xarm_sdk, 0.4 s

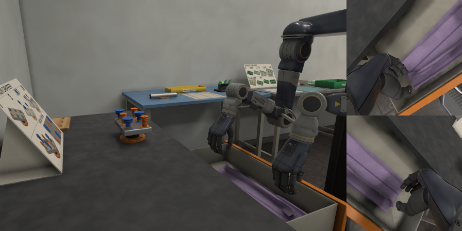R 462 -166 847, -19 -3 -98, 96 20 -20, 33, tips 15 23 124, 21 70 126, 4 70 125, -12 71 121, -28 73 109. L 441 134 852, -41 3 -91, -91 9 41, 32, tips 15 -23 124, 21 -70 125, 4 -70 125, -12 -71 122, -28 -73 109. Base. Camera 1007 571 1213, -39 -89 -25, -92 40 0
right.set_servo_cartesian([462.0, -165.9, 846.5, -168.7, -0.6, 101.4])
right.set_gripper_position(288)
right.move_thumb(14.9, 22.7, 124.2)
right.move_index(21.4, 70.3, 125.8)
right.move_middle(4.0, 70.1, 124.9)
right.move_ring(-12.2, 70.9, 121.2)
right.move_little(-27.6, 72.6, 109.0)
left.set_servo_cartesian([440.6, 134.0, 851.8, 155.6, -0.3, -95.5])
left.set_gripper_position(280)
left.move_thumb(15.0, -23.5, 124.3)
left.move_index(20.9, -70.2, 125.1)
left.move_middle(4.2, -69.9, 125.0)
left.move_ring(-12.4, -71.1, 121.6)
left.move_little(-27.5, -73.1, 109.1)
base.move(0.0, 0.0, 0.0)

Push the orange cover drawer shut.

right.set_servo_cartesian([431.7, -173.6, 869.2, -183.3, -0.9, 109.7])
right.set_gripper_position(292)
right.move_thumb(14.8, 22.8, 124.1)
right.move_index(21.4, 70.2, 125.8)
right.move_middle(3.9, 69.4, 124.8)
right.move_little(-27.7, 72.0, 109.1)
left.set_servo_cartesian([444.7, 140.2, 885.3, 160.2, -0.3, -96.2])
left.set_gripper_position(278)
left.move_thumb(14.8, -23.2, 124.3)
left.move_index(21.2, -70.7, 125.1)
left.move_middle(4.2, -69.9, 125.1)
left.move_ring(-12.6, -71.4, 121.9)
left.move_little(-27.9, -72.6, 109.2)
base.move(0.1, 0.0, 0.0)
